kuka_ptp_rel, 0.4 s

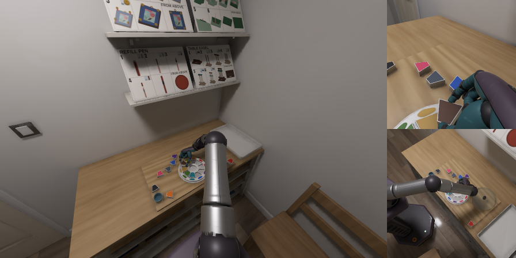R joints 35 72 6 56 -136 -73 103, 593 -153 70, -33 47 -82, 82 57 0, 21, tips 15 21 124, 15 69 125, 7 45 63, -10 42 56, -22 42 51. Torso joints 729. Base. Camera 19 107 831, 69 -41 -59, -51 -86 0

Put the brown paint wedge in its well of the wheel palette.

PTP_REL {A1 0.01, A2 1.70, A3 -0.52, A4 -2.23, A5 -0.22, A6 -1.37, A7 -0.36}
GRIP(5.5)
